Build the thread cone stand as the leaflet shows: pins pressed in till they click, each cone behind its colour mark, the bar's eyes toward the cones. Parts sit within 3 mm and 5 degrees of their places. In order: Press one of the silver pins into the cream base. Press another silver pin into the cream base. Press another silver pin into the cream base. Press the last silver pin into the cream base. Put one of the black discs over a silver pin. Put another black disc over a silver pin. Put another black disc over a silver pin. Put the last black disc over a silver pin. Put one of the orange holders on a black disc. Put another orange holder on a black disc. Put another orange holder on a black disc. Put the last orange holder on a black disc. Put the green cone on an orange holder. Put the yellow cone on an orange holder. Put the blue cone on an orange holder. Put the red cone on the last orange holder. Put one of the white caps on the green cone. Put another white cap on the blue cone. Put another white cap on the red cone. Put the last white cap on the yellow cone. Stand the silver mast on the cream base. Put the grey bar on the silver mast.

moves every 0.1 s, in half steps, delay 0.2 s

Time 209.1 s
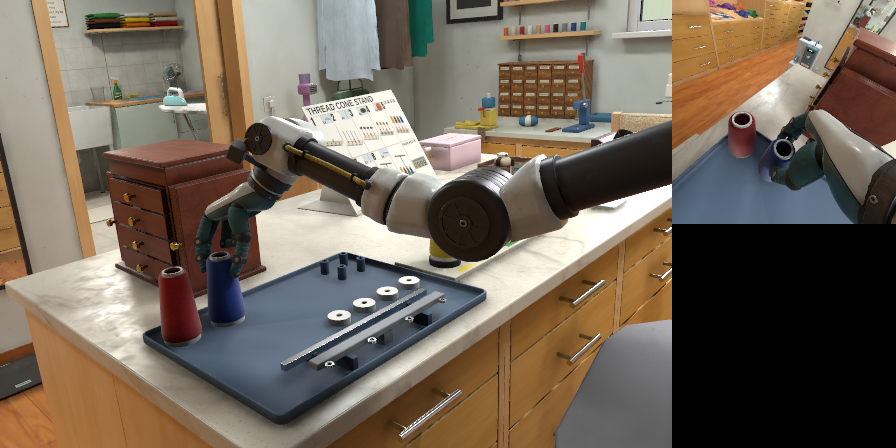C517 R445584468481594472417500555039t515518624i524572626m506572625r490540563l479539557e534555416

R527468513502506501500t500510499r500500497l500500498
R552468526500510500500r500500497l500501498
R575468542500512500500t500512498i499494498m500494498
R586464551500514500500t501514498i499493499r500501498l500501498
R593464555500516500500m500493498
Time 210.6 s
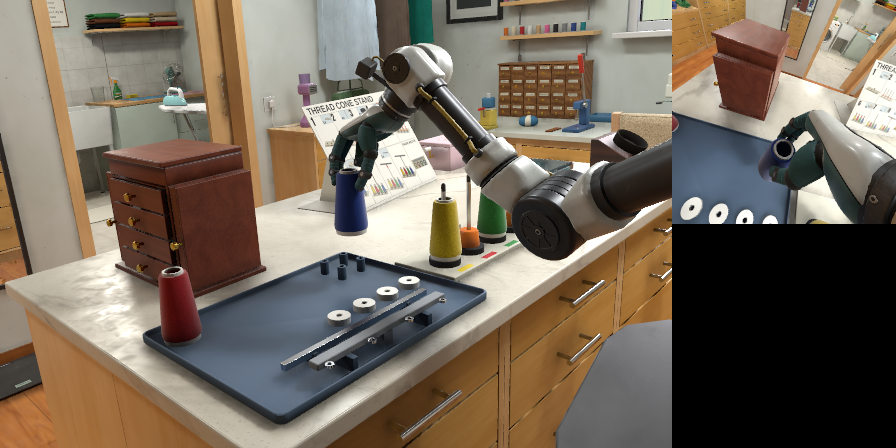C517 R500561501472594480440500580039t515518624i523572626m506572625r490542556l478542551e566565439

R592466552501516498500
R593466555499518497500
R593466555500518500500
R592466552500516500500
R592466552500516500500
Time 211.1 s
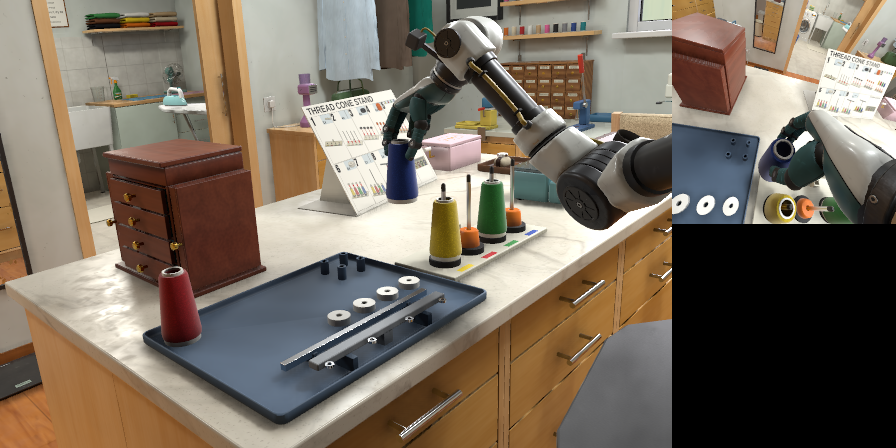C517 R524552516470594484453500588039t515518624i523572626m506572625r490542556l478542551e584558449

R592466552500516500500
R593464555502518501500
R592466552501518498500
R592466552501516498500
R590466553500516500500
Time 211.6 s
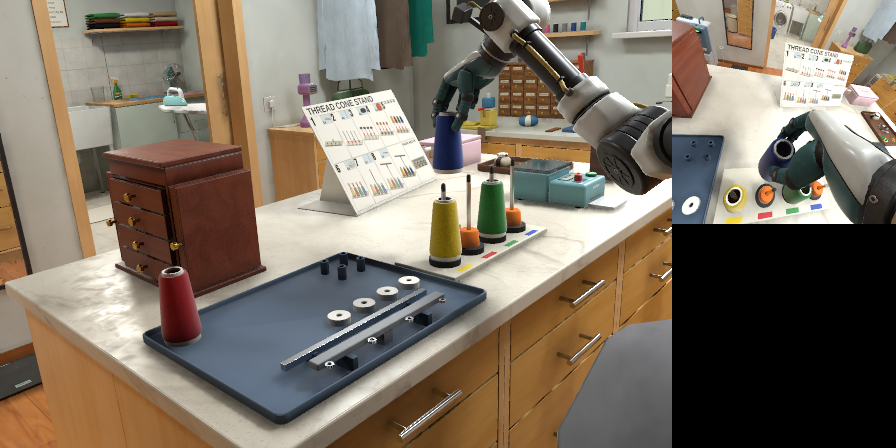C517 R545544529468594488465500594039t515518624i523572626m506572625r490542556l478542551e600548455

R591466554502518501500
R591472554503518499500
R591482551501516498500
R572504540500514500500
R553526529501510498500
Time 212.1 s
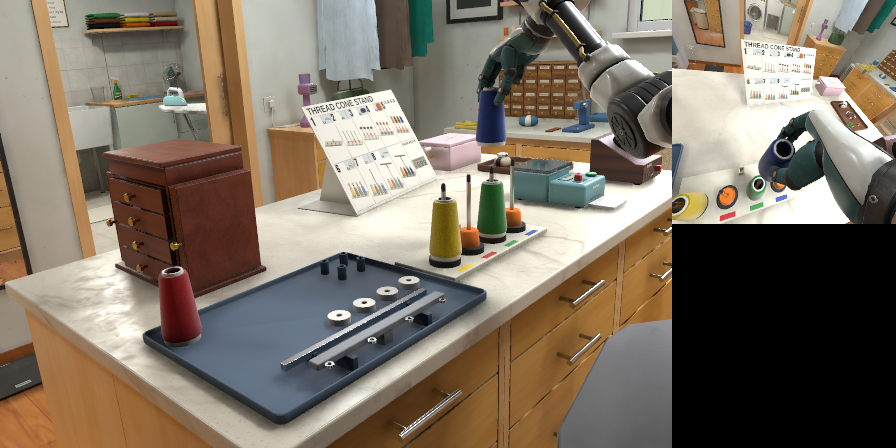C517 R571535545466594494481500598039t515518624i523572626m506572625r490542556l478542551e603537458

R530542515501506498500
R515544506
R505530499
hold
hold
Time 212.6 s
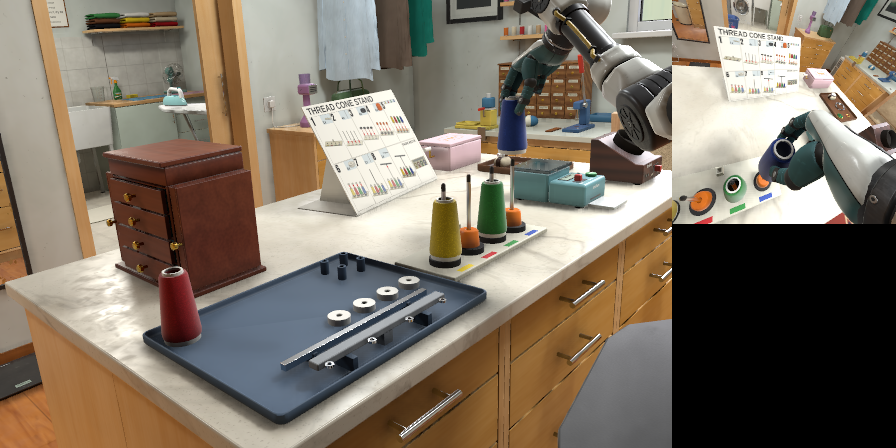C517 R582542552466594495487500599039t515518624i523572626m506572625r490542556l478542551e606534458

hold
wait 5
R499502495
hold
hold
hold
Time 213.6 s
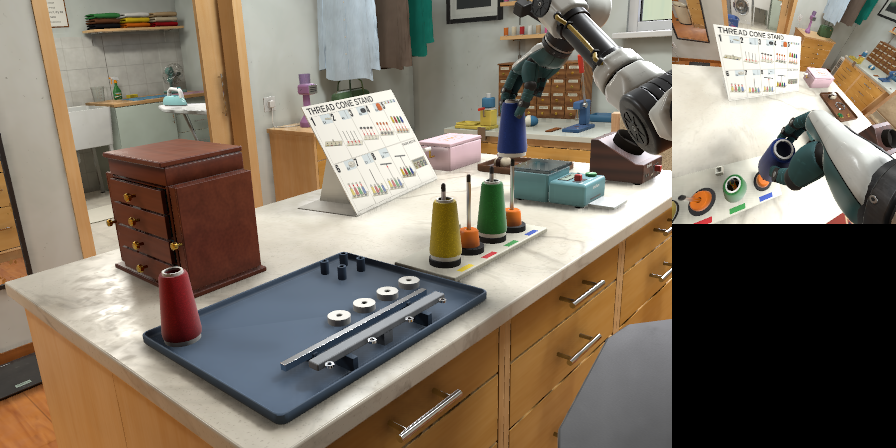C517 R582543551466594495487500599039t515518624i523572626m506572625r490542556l478542551e608535458

R502504497
R502506497
R502510497
R500512496
R500516496
R499522495
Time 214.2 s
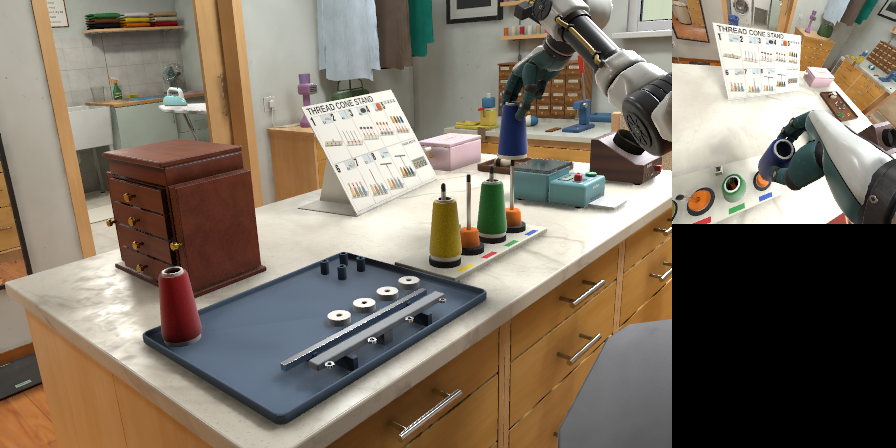C517 R582544551466594495487500599039t515518624i523572626m506572625r490542556l478542551e608536458

R498538496
R499558497
R500580496
R500592496
R500602496
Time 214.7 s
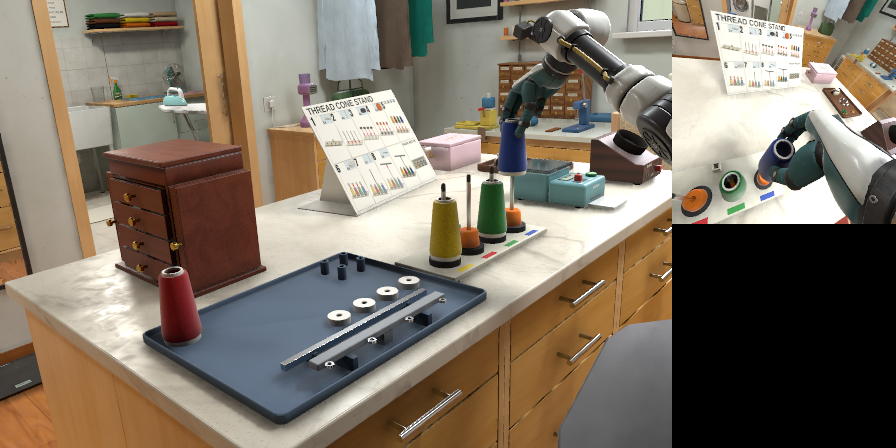C517 R582552551467594495487500599039t515518624i523572626m506572625r490542556l478542551e613540456

R499596497
R499580497
R499558497
R499532495t500514497r500501500
hold
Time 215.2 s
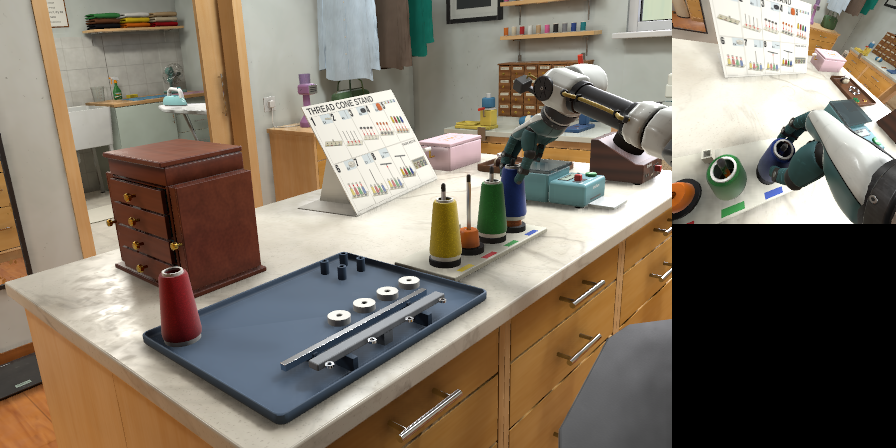C517 R582577551466594495487500599039t515518624i523572626m506572625r490542556l478542551e621547452

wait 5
R499502497t500507499i500496499m500497499
Rt500499500i500499500m500499500
Rt500498500i500502500m500502500
R499496497t500496500i500504500m500504500
R499474497t500491500i500513500m500511500r500499502l500499501
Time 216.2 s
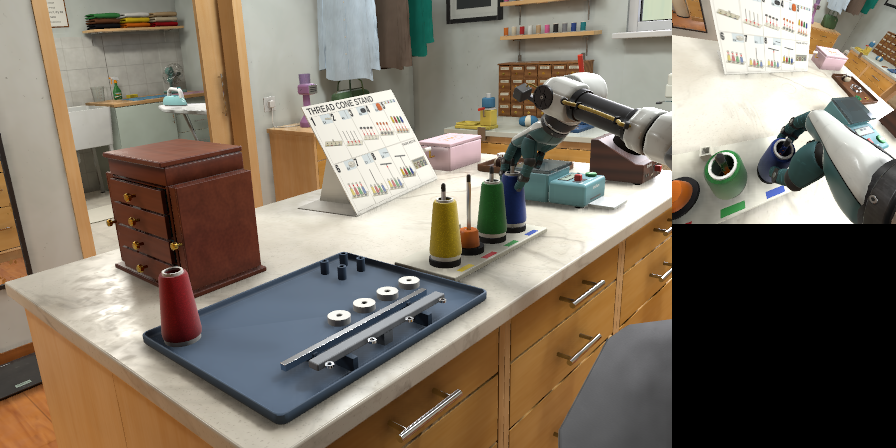C517 R582579551466594496487500599041t515517624i524572626m506573625r490543556l478542551e621549451

R498446496t500491500m500511500r500500504l501498505
R492416493t500495500i500508500m500507500r500498506l500499503
R487406487r500499503l501498505
R478420482500498500500r500500502l500499504
R468444476500496500500i500499499r500500502
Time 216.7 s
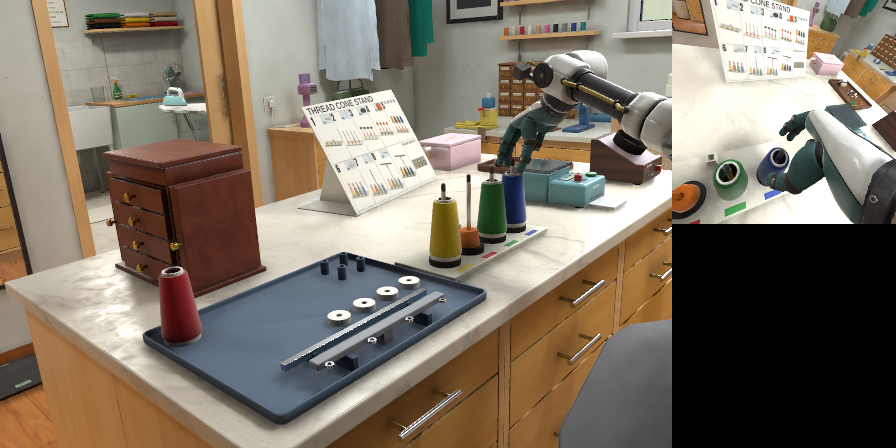C517 R581567551466594496487500599061t514508624i524585626m506584625r490542561l478541555e621546452

R447468464500494500500l500500502
R429478451500492500500r500500502
R413494439500490500500r500500502l501500501
R404508434500488500500
R400514434500488500500r500499501
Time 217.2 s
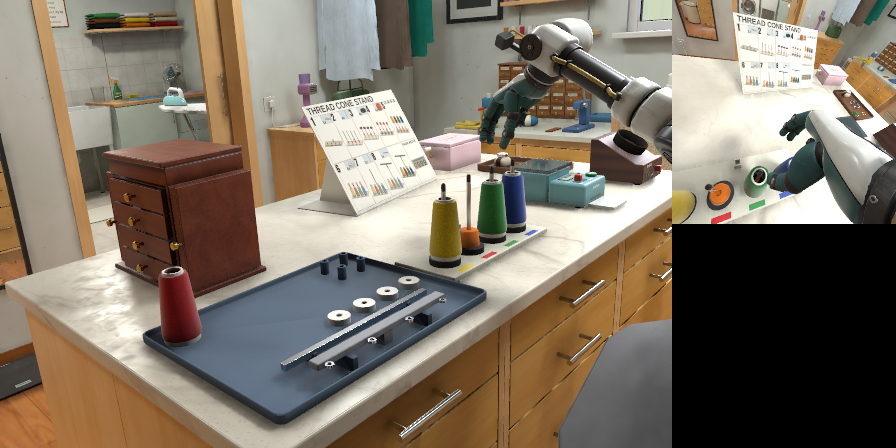C517 R571556544467594495483500599061t514509624i524584625m506584625r490541564l478539559e619545453

R400514434499488502500r500499501
R400514434499488502500
R401514432500488500500
R401514432500488500500
R401514432500488500500
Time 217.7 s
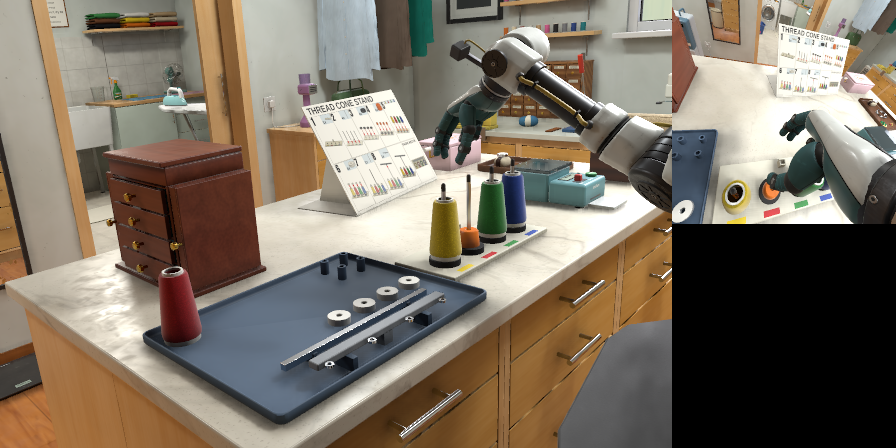C517 R543559526467594491473500596061t514509624i524584625m506584625r490540566l479539559e610555451

R400514434500488500500
R400514434500488500500
R400514434500488500500
R401512432500488500500
R402514433500488500500
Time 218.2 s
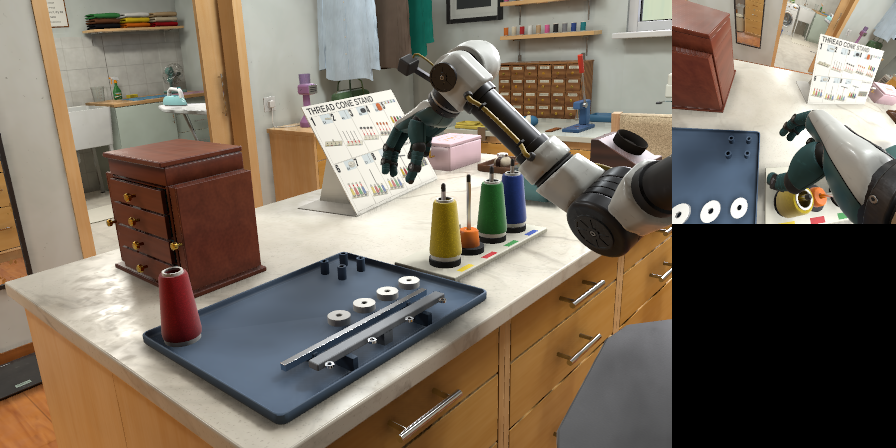C517 R520562511468594488464500593061t514509624i524584625m506584625r490540566l479539559e586567445

R402514433500488500500
R402514433500488500500
R402512433500488500500
R401512432500488500500
R403512432500488500500
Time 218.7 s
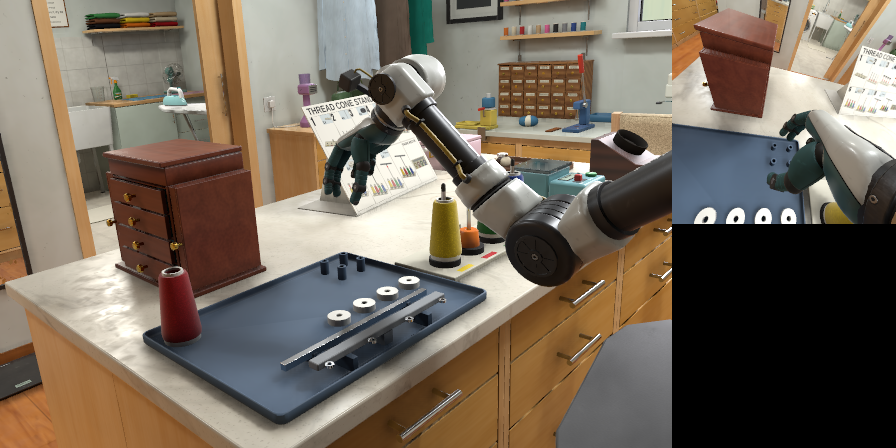C517 R492565493470594484453500588061t514509624i524584625m506584625r490540566l479539559e561571432

R402514431500488500500
R401514432502488501500
R402512433502488501500
R402512433500490500500
R404512434500490500500
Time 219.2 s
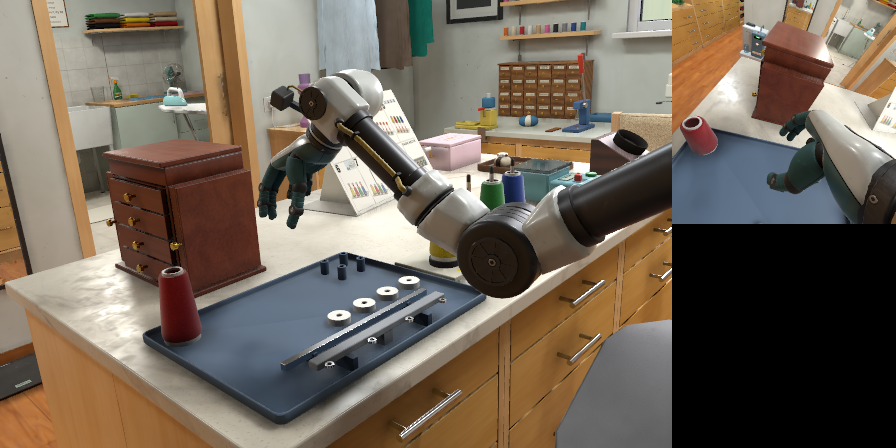C517 R466569476472594481443500582061t514509624i524584625m506584625r490540566l479539559e542567417

R403514432501488503500
R405514433501488503500
R407512436502490501500
R424508448500492500500
R448508462500494500500
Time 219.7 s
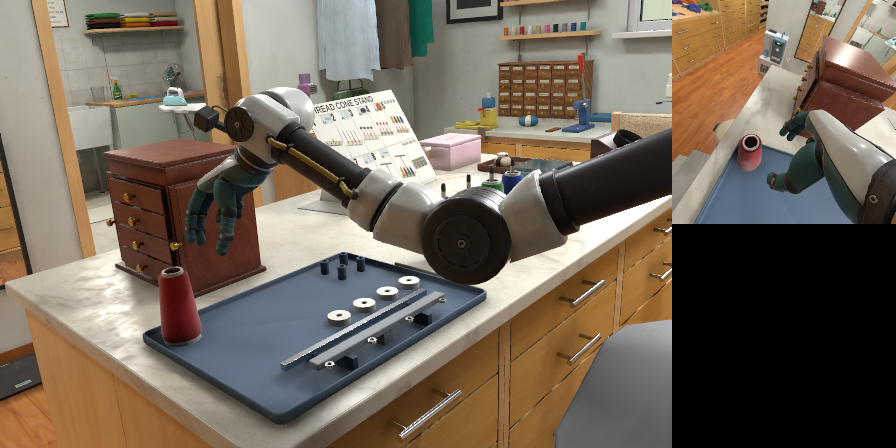C517 R444572461474594478436500577061t514509624i524584625m506584625r490540566l479539559e530558406

R474506480
R493502491
hold
hold
hold
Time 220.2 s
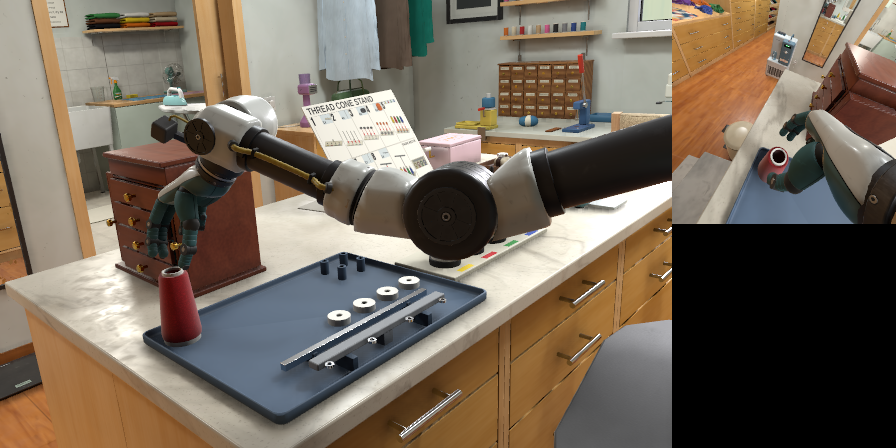C517 R431573453475594477433500574061t514509624i524584625m506584625r490540566l479539559e525550403

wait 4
R502500501
hold
hold
hold
R501518498
R500536500501500503500
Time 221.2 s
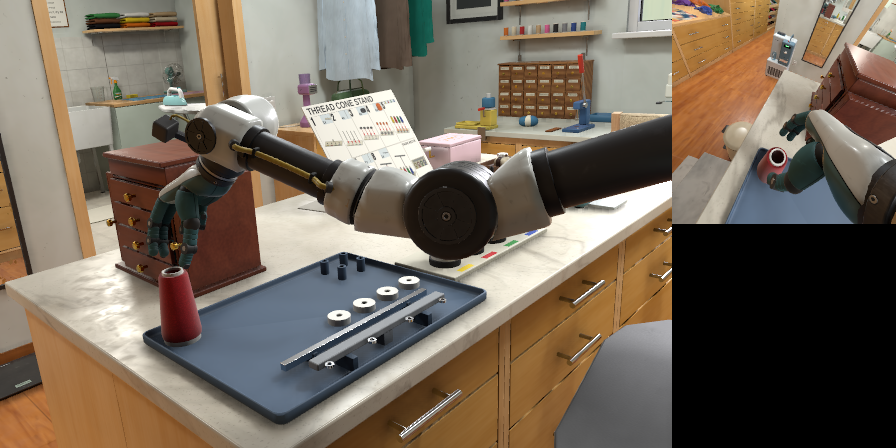C517 R431573453475594477433500574061t514509624i524584625m506584625r490540566l479539559e525550403

R500546500
R500542500
R501534498
R502524497
R502512497
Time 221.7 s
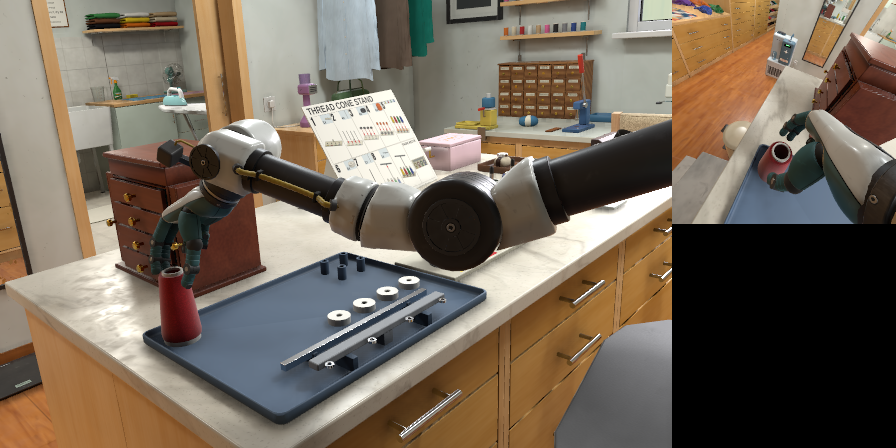C517 R431582454474594477433499574061t514509624i524584625m506584625r490540566l479539559e526553403

hold
R501500498
hold
hold
R501502498t501506500i500494500m500495500
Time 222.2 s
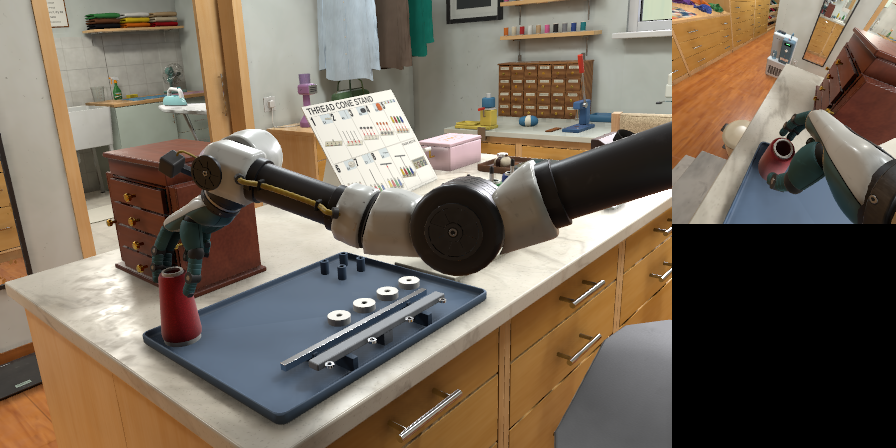C517 R431584453474594477433499574061t514509624i524584625m506584625r490540566l479539559e526554402

hold
Rm500495500
R502502497t500504500i500496500m500495500
Rt500504500i500496500m500495500
Ri500496500m500495500
R501500498t500504500i500496500m500495500
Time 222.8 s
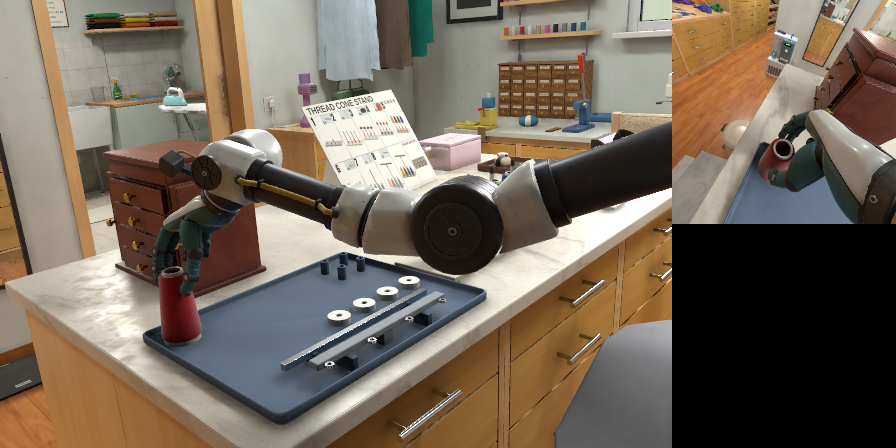C517 R431584454474594477433499574050t515514624i524578625m506579625r490540566l479539559e526554403

Rt500504500i500496500m500495500
Rt500499500m501500500
Rt500502500i500501500m500499499
Rt500508499i499499500m500496499r500500499l500500499
Rt501514498i499496499m499493498r500500497l500500497
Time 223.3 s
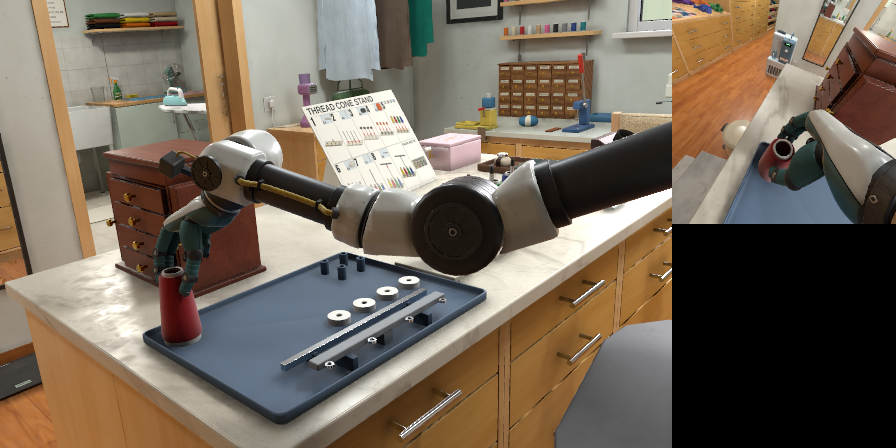C517 R431584454474594477433499574042t515517624i524572625m507573626r490540566l479539559e526554403

Rt501515497i499494499
R501498498i500493499m500492498r500500497
R501484498r500500497l501501498
R503464499t500509499i500495500m500494499l501501498
R509446501r500500497l501501498
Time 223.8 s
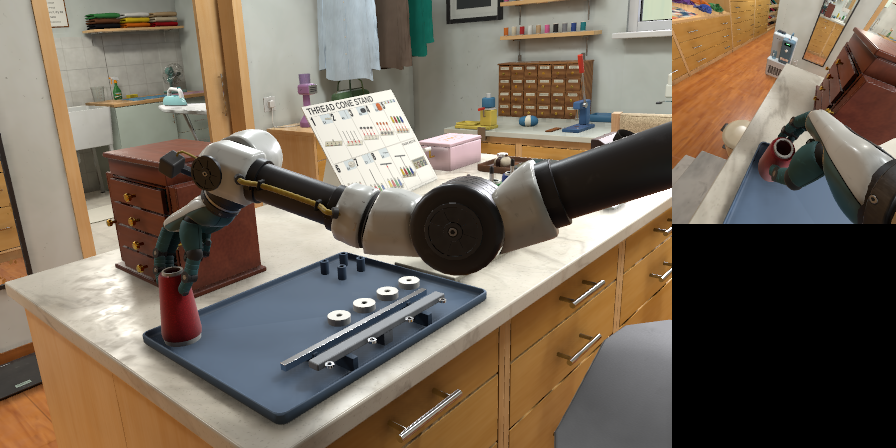C517 R431584454474594477433499574038t516520624i524573625m506573625r490540562l479539557e526554403

R519438507r500500497l500500498
R544440524500498500500t500512498i499495499m500493498l500500498
R568446538500496500500t501513498r500501498l500500498
R589460550500494500500t501515497i499494498m500492497l500501498
R597468552500494500500m500492498r499501498
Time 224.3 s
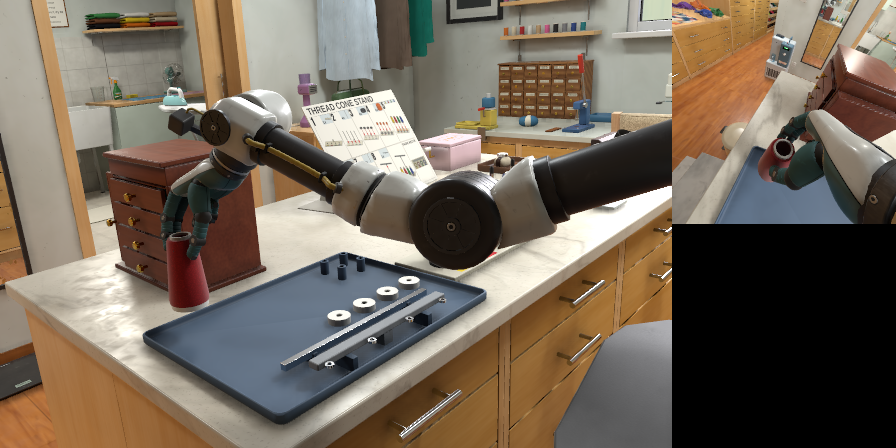C517 R437570457474594477432499574039t515519624i524572626m506573626r491540558l479540553e527553404

R599472556500494500500r499501499
R598472555498494499500l500501499
R598474555499494497500
R599472553501494498500r500502499
R599472553500492500500
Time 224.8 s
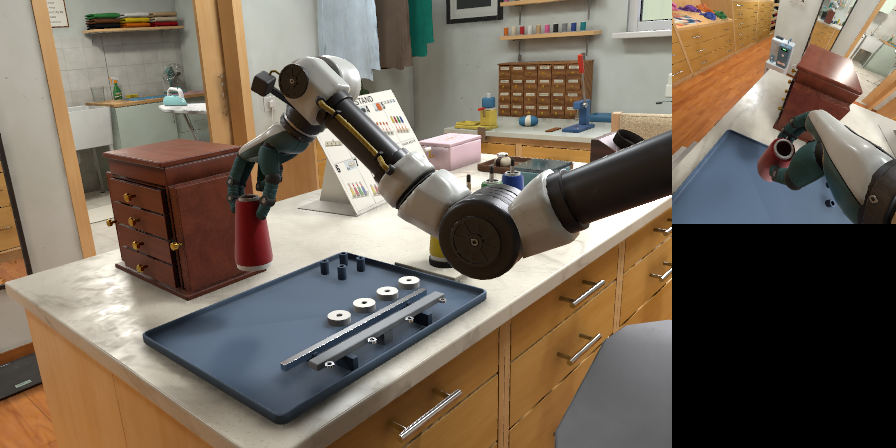C517 R462562471475594476429499570038t515519624i524572625m506573626r490542557l478542551e537561416

R599472553
R598472555498494499500
R598472555498494499500
R598472555500494500500
R597472552500494500500
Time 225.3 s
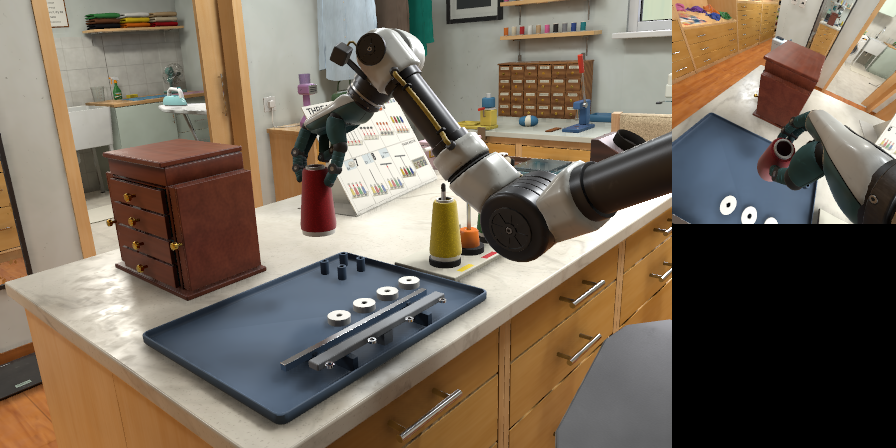C517 R484555484476594475425499567038t515519624i524572625m506573626r490543556l478542551e554562433

R597472552500494500500
R599470553500494500500
R599472553500494500500
R598472555500494500500
R598472555500494500500
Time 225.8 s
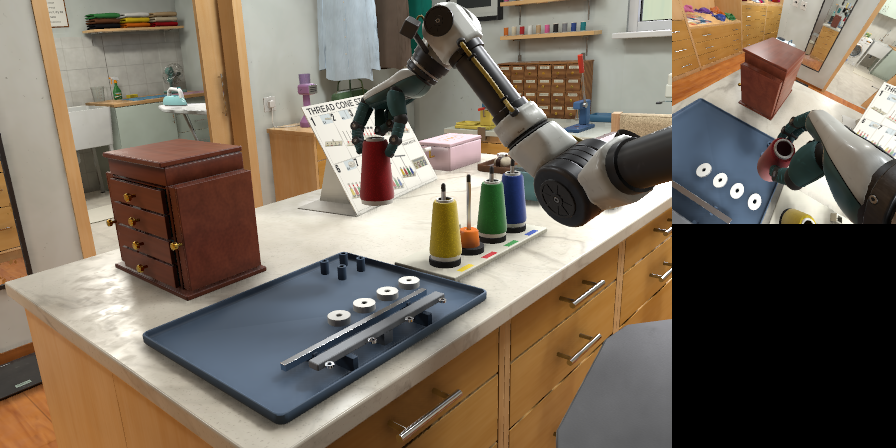C517 R512547500478594473422499562038t515519624i524572625m506573626r490543556l478542551e576557448

R597472552500496500500
R597472552500496500500
R595474551500494500500
R592484549500494500500
R583498544
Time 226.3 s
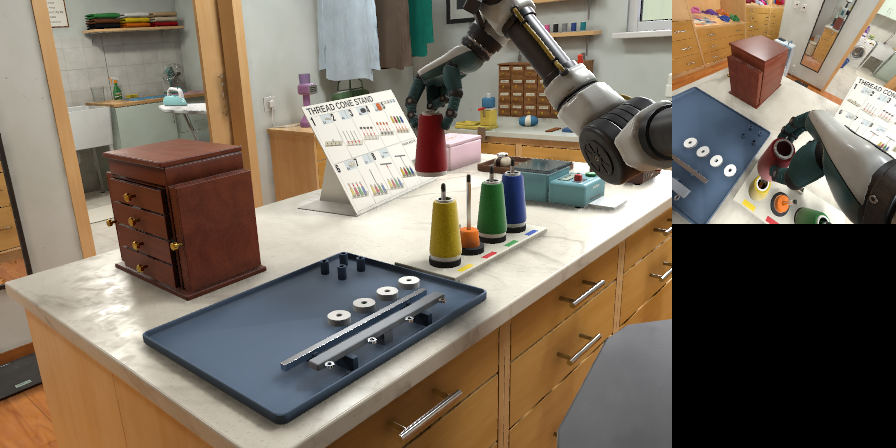C517 R537540515479594472419499558038t515519624i524572625m506573626r490543556l478542551e594545456

R557514529501498498500
R532526517
R511520504
hold
R500502496
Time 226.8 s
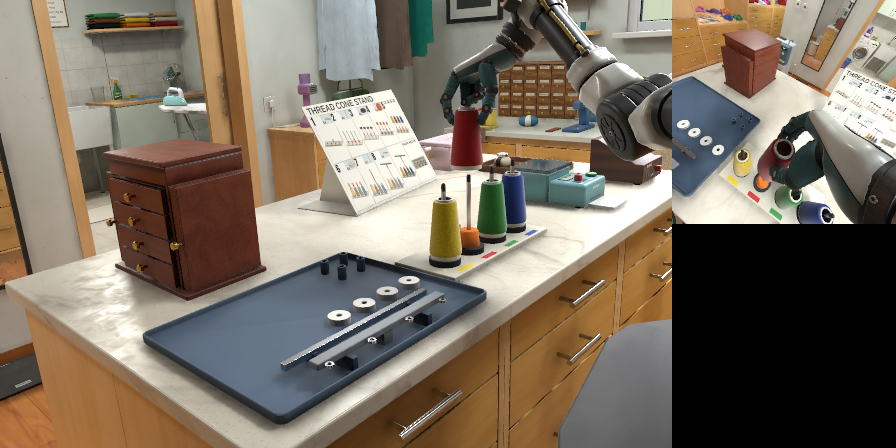C517 R553542524480594471417500556038t515519624i524572625m506573626r490543556l478542551e600537458

hold
hold
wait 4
R499500495
R497500494
hold
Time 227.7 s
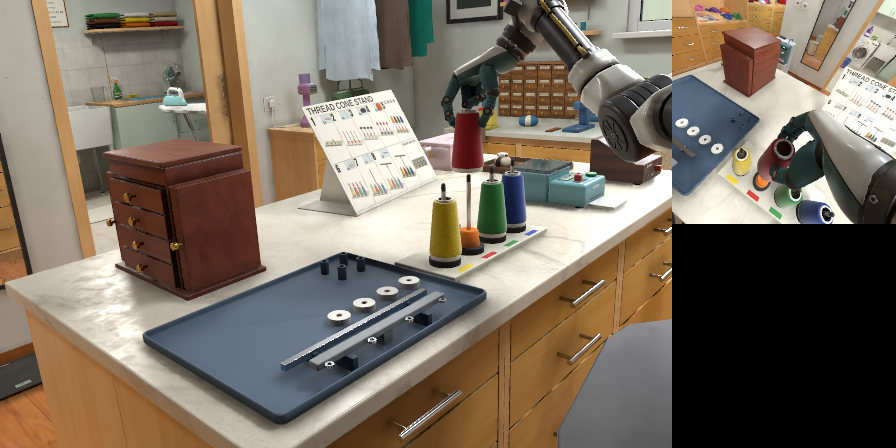C517 R553542524481594472417500556038t515519624i524572625m506573626r490543556l478542551e600538458

R500500496502498501500
hold
hold
R501502498
R504506500
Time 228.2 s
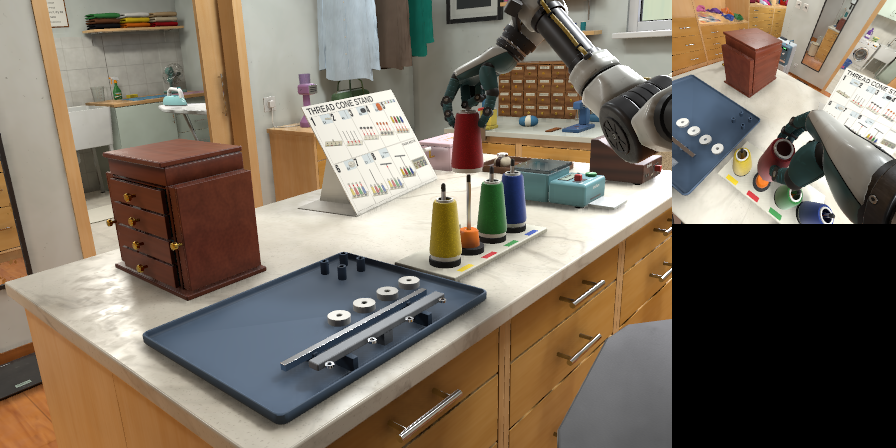C517 R553543523480594472417499555038t515519624i524572625m506573626r490543556l478542551e601538458

R504508498
R502510497
R500514496
R500522496
R500540496
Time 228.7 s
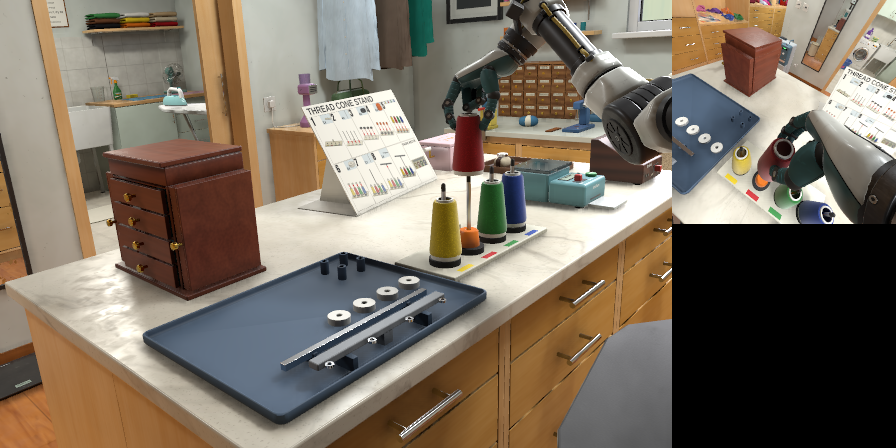C517 R554544524480594472417499555038t515519624i524572625m506573626r490543556l478542551e602538458

R499560497
R501580498t502514497m499491497
R501592498
R500600496
R500598496
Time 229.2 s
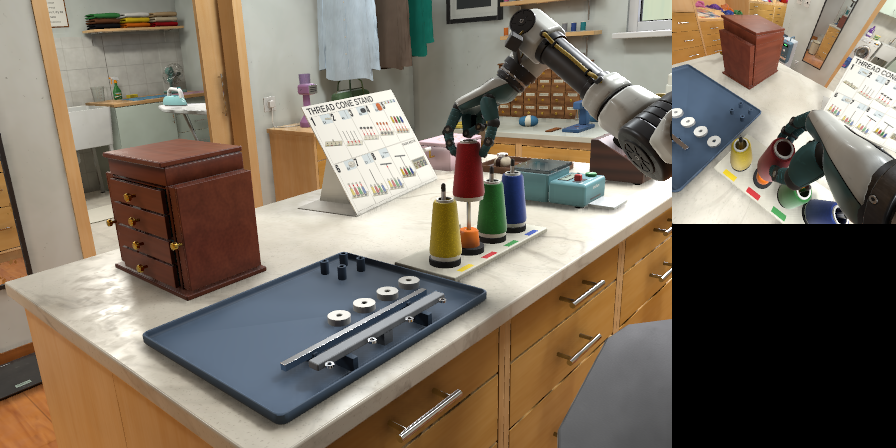C517 R554559524481594472417499555038t516519624i524572625m506572625r490543556l478542551e607544456

R500582496
R499558497
R499530497
R499510497
hold
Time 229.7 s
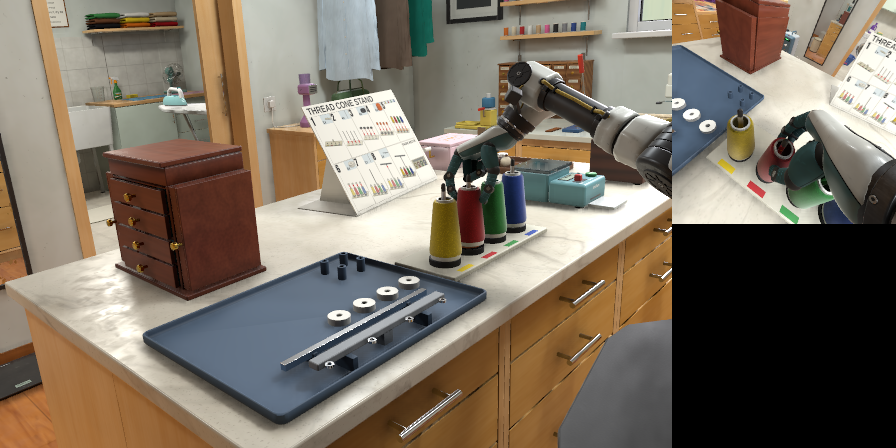C517 R554578524480594472417499555038t516519624i524572625m506572625r490543556l478542551e613552452

hold
Rt500515498m500493498
R499502497
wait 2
Rt499514497i500495499
Rt499507499i500497500m500497499
R499500497t500499500i500501500m500501500
Rt500498500i500502500m500502500
R499496497t500496500i500504500m500504500
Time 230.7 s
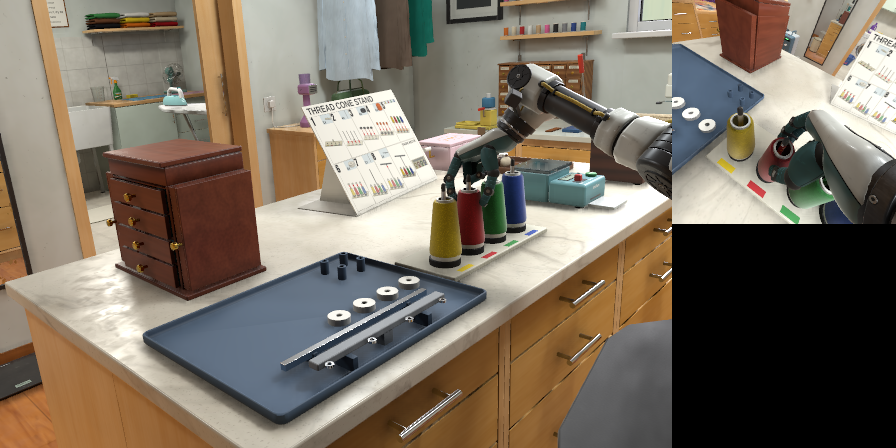C517 R554579524480594472417499555040t516518625i524573625m506573625r490543556l478542551e613552452

R497478494t500494500i500507500m500507500r500498502l500499502
R489458487501498498500t499496500i500505500r500499503l500499503
R477452472504494498500i500503500r500498507l501498506
R460458458508490498500t499500500i500501500r500500505l500499503
R443476439512488495500r500499503
R429492423515484495500r500500502l500500502
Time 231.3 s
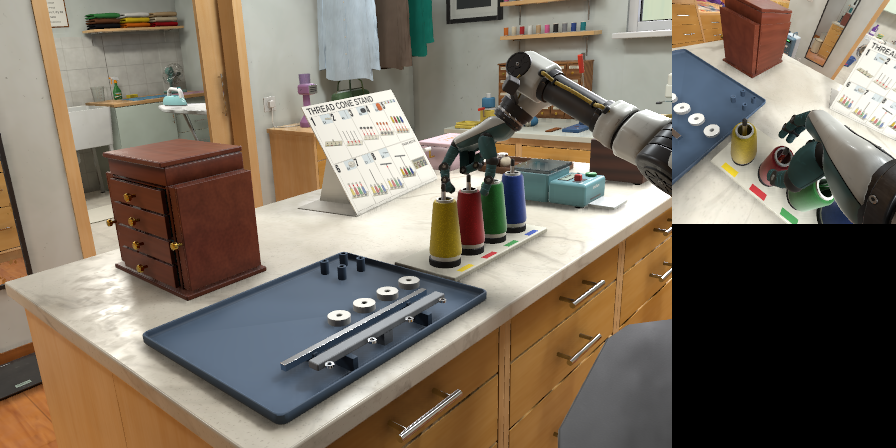C517 R551572521482594473416499554052t516513625i524579625m506580625r490542559l478541554e613551453

R421506417516482493500m501500500r500500502
R423510418516480493500r500500502
R421514417516480493500r500500502l500500502
R421516417516482493500
R423518418516482493500r500499501
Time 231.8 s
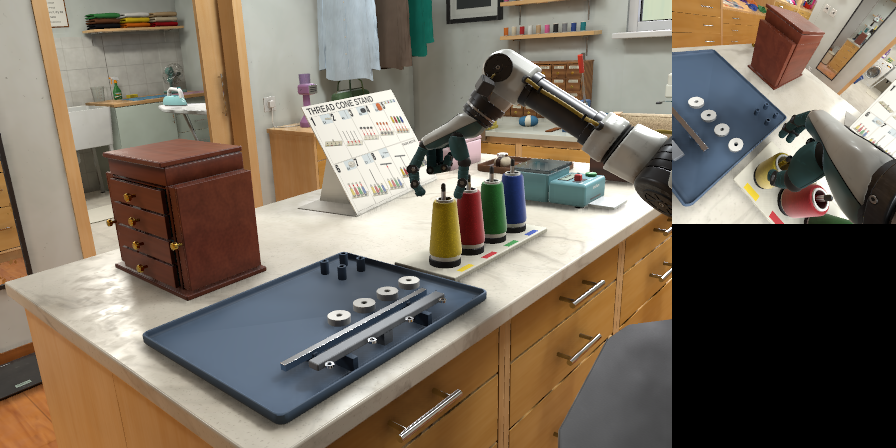C517 R535570504490598483409498541053t515513625i524580625m506581625r490541564l478540558e610559449

R427522422516482493500r500499501l501499501
R436534432513484494500
R449546445510488494500
R465564461506490497500
R477576472505494499500
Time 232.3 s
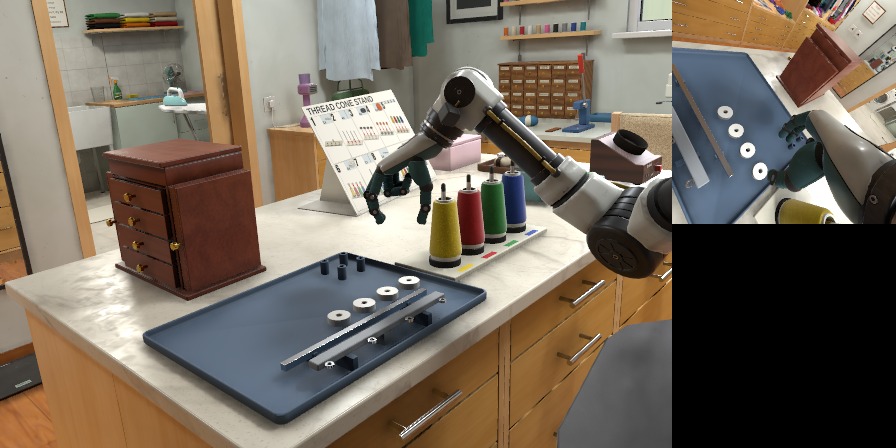C517 R516575485497600496404499526053t515513625i524580625m507581625r490540566l479539560e590574440

R487572483503496499500
R494556490
R499530495
hold
R499502497
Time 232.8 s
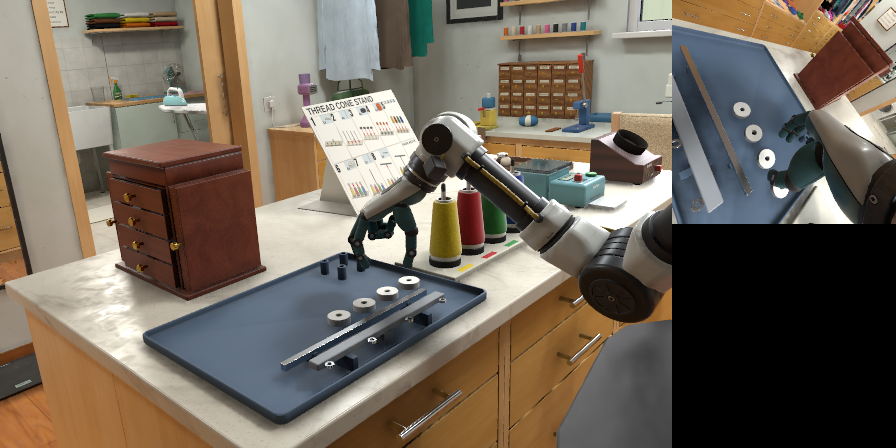C517 R510592479499600499402500521053t515513625i524580625m507581625r490540566l479539560e585584429

hold
hold
R501500498
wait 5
R500500500
hold
hold
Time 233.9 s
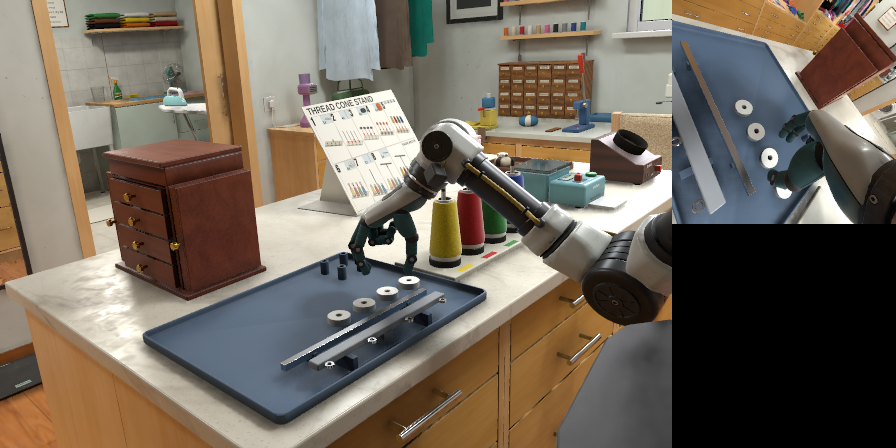C517 R510593479499600499402499521053t515513625i524580625m507581625r490540566l479539560e585584429

hold
R499518497503502499500t500503500i500499501m500498500
R499534497504502498500t500508499i499496500m500496499r500500498l500500498
R499542497t500503500i500498500m500498500r500500499l500500499
R500538500t500499500i500500499r500500501l500500501
R501532498i500502500r500500501l500500501
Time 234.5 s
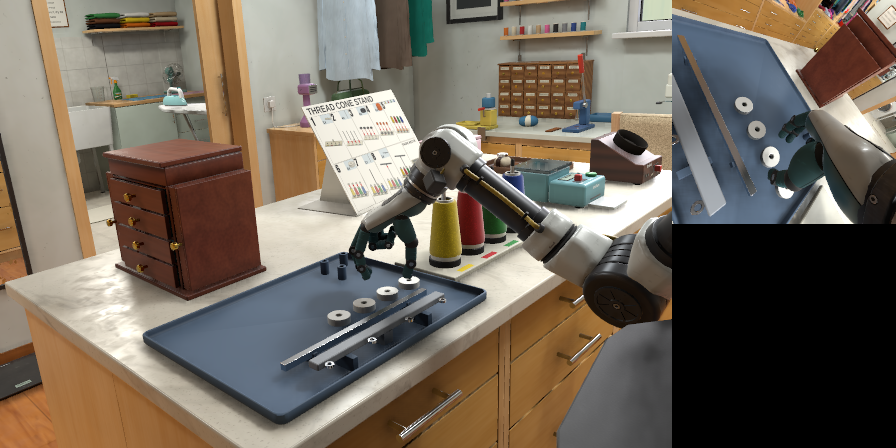C517 R510596479500600500402500522048t515516624i524579626m507579625r490540566l479539559e585586427

R501524498m500501500
R499512497
hold
hold
hold
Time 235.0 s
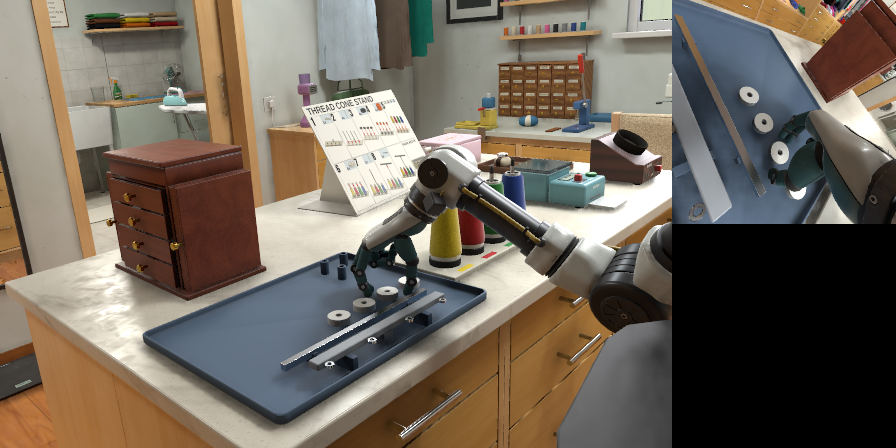C517 R510603479500600501402500522049t515515624i523579625m507579625r490540566l478539560e586587425

Rt500505500i500495500m500495500
R499502497
Rt500505500i500495500m500495500
Rt500505500i500495500m500495500
Ri500495500m500495500
Rt500504500i500495500m500495500
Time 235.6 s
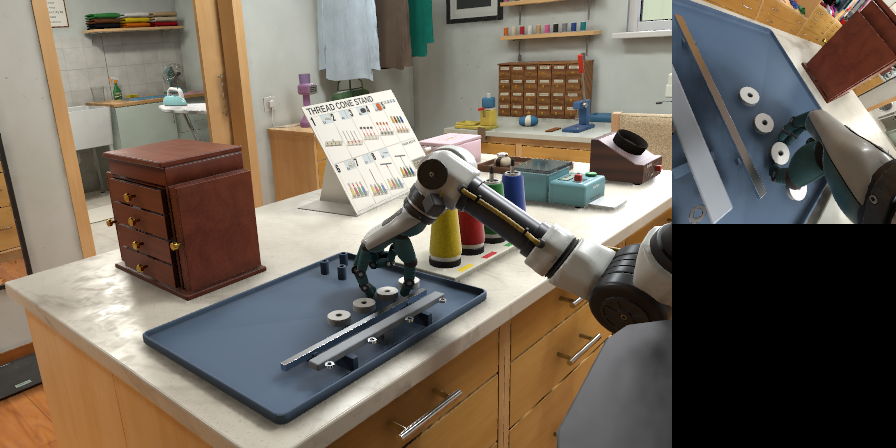C517 R510603479500600501402500522040t515519625i523574625m507574625r490540566l478539560e586588425

Rt500505500i500495500m500495500
Rt500505500i500495500m500495500
Rt500502500i500499500m499500500
Rt500506498i500498499m499499499r500500499
Rt501511497i499497498m500497498r500500497l501500497
R501498498t501513497i499495499m500495498
